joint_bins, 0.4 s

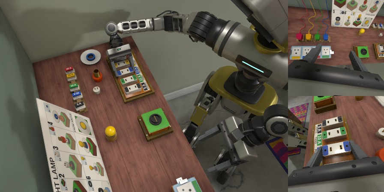R joints -40 42 55 86 106 -99 82, 208 -490 43, 38 69 -62, 87 -49 0, 76. L joints 86 38 -64 124 -107 81 42, 431 35 294, 49 -44 -75, -67 -74 0, 83. Torso joints 449. Base. Camera 740 50 966, -43 -34 -83, -62 78 0

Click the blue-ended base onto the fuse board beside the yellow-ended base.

126 127 132 131 130 126 130 153 127 129 128 129 128 127 128 193 129 128 128 128
